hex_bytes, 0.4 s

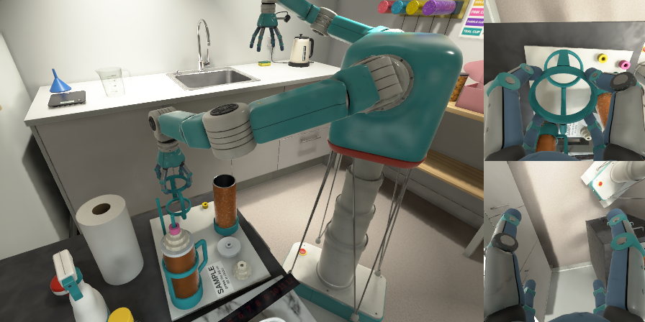R 106 160 1195, 0 100 0, -50 0 -86, 126, tips 0 -73 123, 72 0 123, 0 72 123, -72 0 123. L -218 496 672, 0 100 0, 30 0 95, 77, tips 0 42 123, 44 0 123, 0 -49 123, -46 0 123. Base. Camera 662, 0 53 85, 100 0 0

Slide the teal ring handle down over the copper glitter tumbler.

8008008008008008000008008008008008008008008008008008008007BE8054257FD8081868058008008007FB7F38097F38057FF7F4800800800800800
